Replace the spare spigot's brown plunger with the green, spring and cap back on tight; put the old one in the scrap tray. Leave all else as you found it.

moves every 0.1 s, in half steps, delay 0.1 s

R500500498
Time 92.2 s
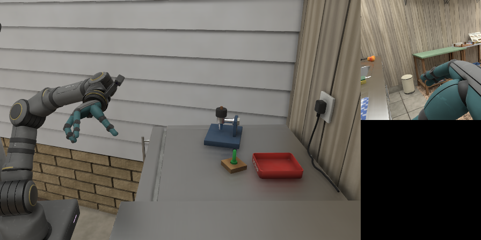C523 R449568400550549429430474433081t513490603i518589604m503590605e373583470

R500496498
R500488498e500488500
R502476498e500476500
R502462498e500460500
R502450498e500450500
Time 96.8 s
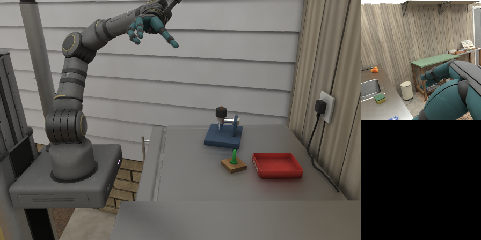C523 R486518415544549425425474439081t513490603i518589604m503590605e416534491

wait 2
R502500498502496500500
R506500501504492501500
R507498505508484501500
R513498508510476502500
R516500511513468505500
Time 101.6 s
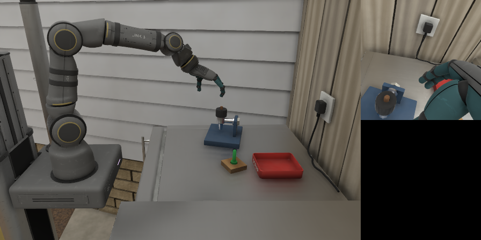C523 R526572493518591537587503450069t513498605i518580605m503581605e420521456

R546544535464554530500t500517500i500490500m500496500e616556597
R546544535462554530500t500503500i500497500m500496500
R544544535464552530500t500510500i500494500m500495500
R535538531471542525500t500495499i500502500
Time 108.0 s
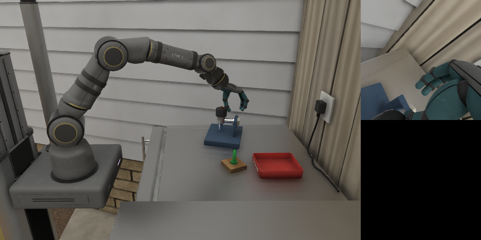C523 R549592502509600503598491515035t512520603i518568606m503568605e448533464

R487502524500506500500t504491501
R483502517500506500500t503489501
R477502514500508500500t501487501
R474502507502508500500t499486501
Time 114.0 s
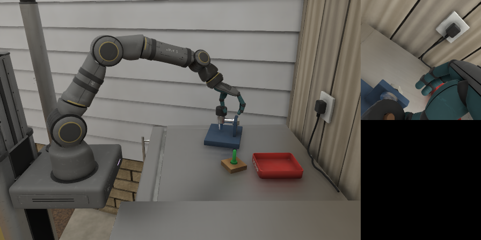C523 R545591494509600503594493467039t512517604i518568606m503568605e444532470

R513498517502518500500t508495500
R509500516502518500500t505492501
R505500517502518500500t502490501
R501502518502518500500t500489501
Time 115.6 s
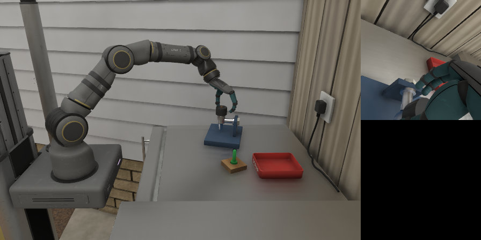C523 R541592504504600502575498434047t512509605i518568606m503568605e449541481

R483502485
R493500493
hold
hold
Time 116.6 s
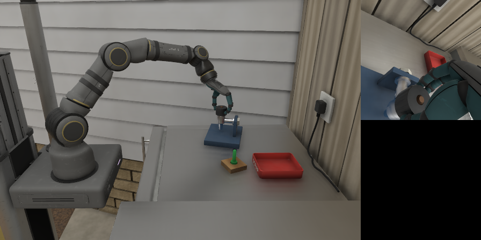C523 R537593501500600500576500434038t513513605i518564606m504564605e447538479

R500498498500406500500t502529492i499482496m500492498
R500498498500378500500t503537486i499476492m500488497
R500500498502364500500t502533488i499478493m500490497
R500500498502362500500t501530490i499479494m501488497
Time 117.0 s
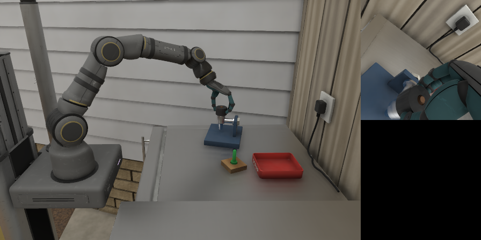C523 R537593502499600500596501472034t514516604i518563605m503563605e442532472

R501498496502362498500t500524493i500483496m501491498
R501498496502372498500t499518496i500487497m501493499
R503498496503384496500t499513497i500490498m501495499
R502494498504412499500t499510498i500493498m500496499
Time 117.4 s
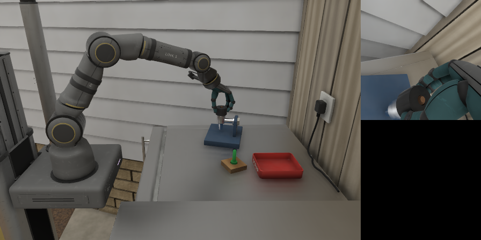C523 R537593502499600499592502538034t513516604i518563605m503563605e445530458

R502490498504440499500t499508499i500495499m500497500
Rt499507499
R500494498502486500500t500512498i499493499m500496499
Rt502518496i499489498m500493498
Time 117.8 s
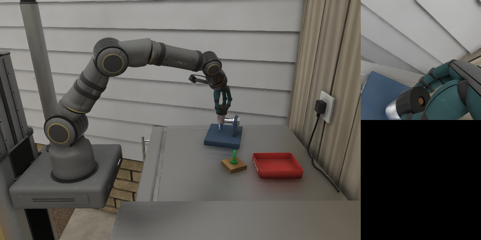C523 R537592502500600500563500578036t512514605i518563605m503563605e451534452

Rt502519496i499488498
Rt502520496
Rt502519496
Rt502518496
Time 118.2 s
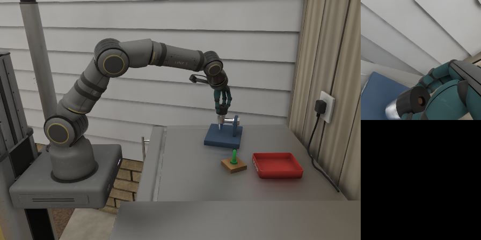C523 R537592502500600500561500579035t512515604i518562605m503563605e451534451

Rt501516497i500490498
R500492498t501514497i500491498m501494498
R500474498m501495499
R496450499t501513498i499492499
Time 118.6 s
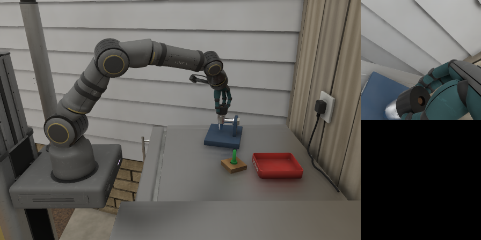C523 R537592502500600500561500579035t512515604i518562605m503563605e451534451

R488426500t501515497
R465430504500498500500i499491498m500494499
R423470510500494500500
R392526515500492500500t501514498m500495499
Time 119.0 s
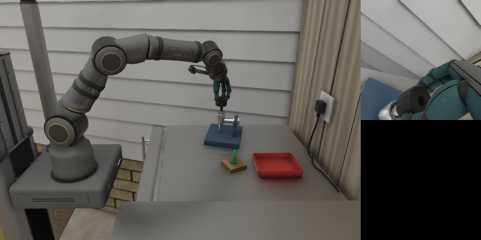C523 R536582502500600500561500579035t512515604i518562606m503563605e448532452

R384582513500492500500i500492499
R392618511500492502500
R405638509500492502500t502513498
R417636507t501512498i499493499
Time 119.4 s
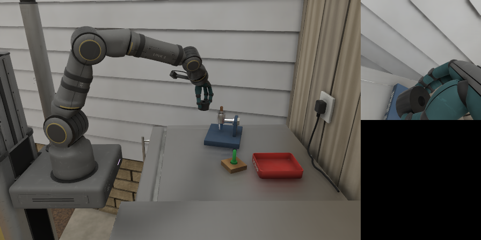C523 R518591504501600501558499582035t512515605i518562606m503563606e435525451

R436622504500494502500t501510499i499494499m500496499
R459598503t501509499i499495499
R479572502t501508499
R492548501500500500500m501497499
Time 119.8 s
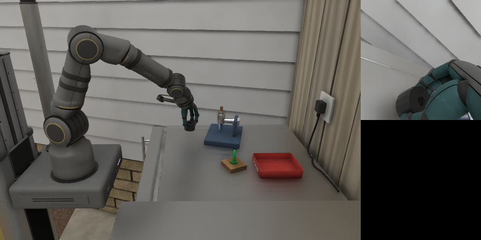C523 R506612505500600500555500584035t513515605i518562606m503563606e435525450

hold
Rt500510498i500494499
Rt500512498i500493499m500496499
Rt500513498i500492499m500495499
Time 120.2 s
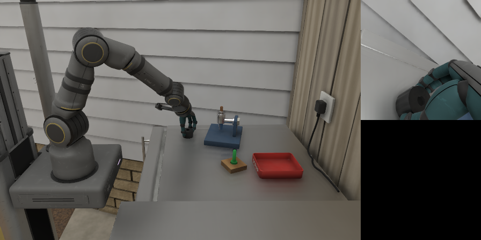C523 R505618506500600500555500584036t513515605i518563606m504563605e438526449

Rt501515497i499491498
R500500498t501512498i499493499
R500500498500502500500t500505499i500497499m500498499
R500500498500504500500t500499500i500501500m500501500
R500500498500506500500t500499500i500501500
R502498498500506500500t500498500i500502500m500502500
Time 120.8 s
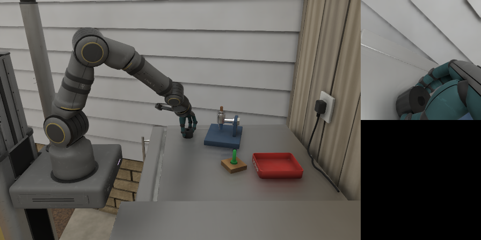C523 R505618506500600500556500583037t513514604i518563605m503563605e438526450

R502484498t500498500i500502500m500503500
R502464498500504500500t500496500i500505500m500505500
R507434497502506500500i500505500
R513412494506512503500m500503500
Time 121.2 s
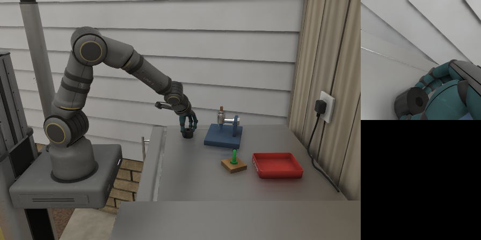C523 R506616506500600500558500582043t513511605i518566606m503567605e436525450

R535390488515530509500
R559376480526548513500
R576374473534564516500
R585380471539570519500
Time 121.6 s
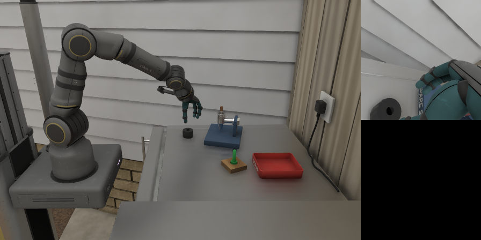C523 R510600504497600507569497573048t513509605i518570606m503570605e429523452

R585408469539574519500
R587438469541574520500
R585468469539576519500
R585486471539574517500
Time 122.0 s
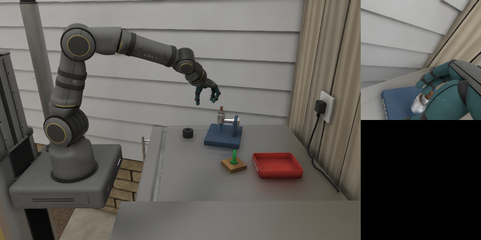C523 R522584501493596528590494543048t513509605i518570606m503570605e431523452

R568504476532560514500
R548518482523542510500
R526520491511524506500
hold
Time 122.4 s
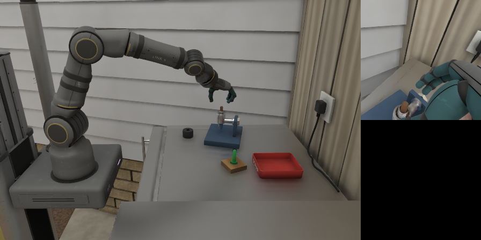C523 R535581498499588548600499505048t513509605i518570606m503570605e436525451

R502504498502504500500
hold
hold
hold
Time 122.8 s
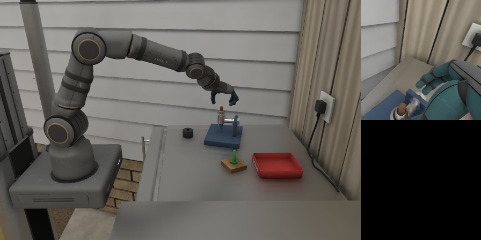C523 R537584497501586551600501498048t513509605i518570606m503570605e437526451

R501514506t500505500i500496500m500495500
R502526513t500511500i500490500m500490500
R500538520t500505500i500498500m500499500
R500538520t501517497i499490498m500495499
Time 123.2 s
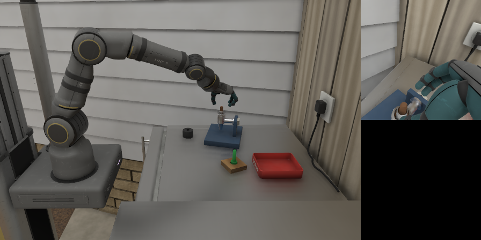C523 R537584497501586552600500498043t513511605i518568606m503567605e438526452

R501528514t500502500i500495500m500496500
Rt500501500i500496500
Rt500504500i500496500m500498500
Rt502520494i499487496m500494498
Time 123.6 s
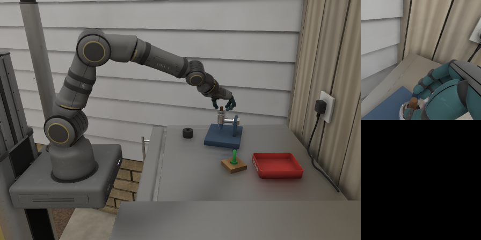C523 R537590501501586551600501498026t513521604i518559605m503560605e440527452

Rt500499500i500501500m500499500
hold
Rt499487503i501507502
Rt500494501
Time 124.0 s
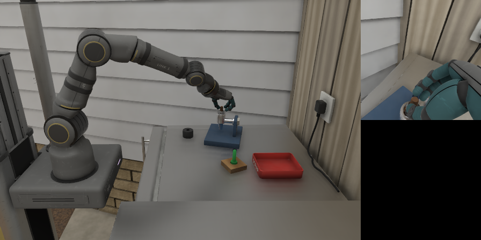C523 R537591501501586551600500498019t513525603i517556605m503558605e440527452

Rt500504500i500496500m500496500
Rt500507500i500494500m500495500
Ri500494500m500495500
Rt500504500i500494500m500495500
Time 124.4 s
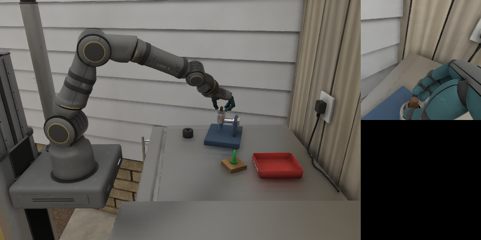C523 R537591501501586551600500498019t513524604i518555605m503555605e440527452

Rt500504500i500494500m500495500
Rt500504500i500494500m500495500
Rt500505500i500494500m500495500
Rt500500499i500498500m500495500
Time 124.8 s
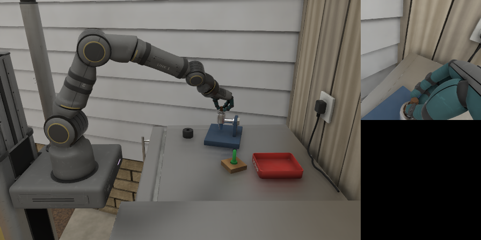C523 R537590501501586551600500498008t513528605i518549606m503549605e440527452

Rt500502500i500497499m500499500
Rt500507498i499494498m500499499
Rt501512497i499492497m500498498
Rt501513496i499491497m500497498
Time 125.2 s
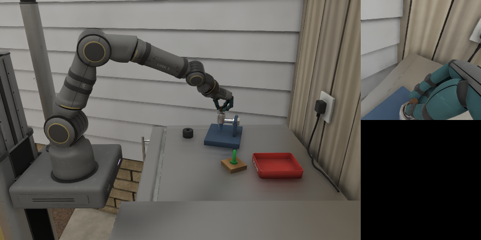C523 R537590501501586551600500498007t513528605i518547606m503547606e440527452

R500492500m501496498
R500476500
R503456494500502500500
R508436481498508500500m500496498
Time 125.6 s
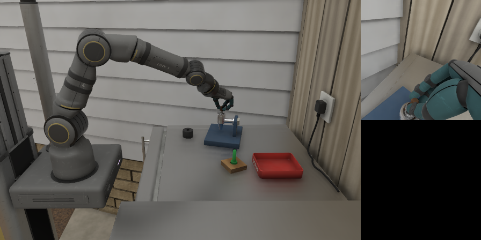C523 R537590501501586551600500498005t512530605i518546606m504548605e439527452

R520434457496520499500
R539454422494536501500
R557484390493550503500
R569514370493558505500
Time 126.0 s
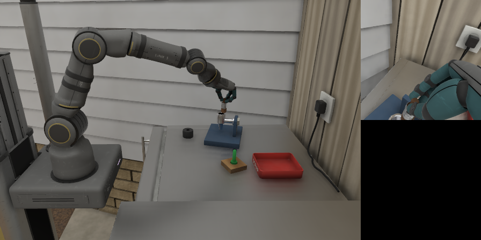C523 R540580495505587550599500489004t512530605i518546606m504547605e437526453

R572534365491560504500
R572546365491562504500t503511496m500498499
R572550365489562504500
R572552365489562504500
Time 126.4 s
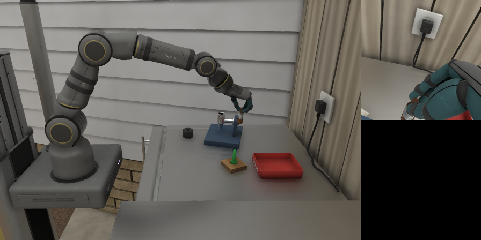C523 R552584474518589542590502457004t512530604i518547606m504547605e442528455

R569552368489560504500
R563550379491556502500
R553546400491546502500
R537544432494532501500
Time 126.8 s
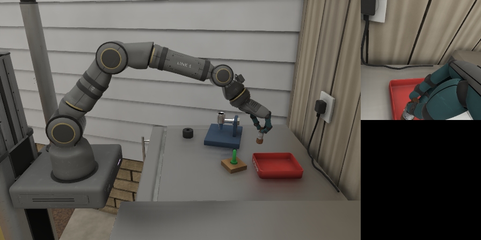C523 R564592453527591530571502430004t512530604i518547606m503547605e453536457

R522538459496518501500
R510526481
hold
hold
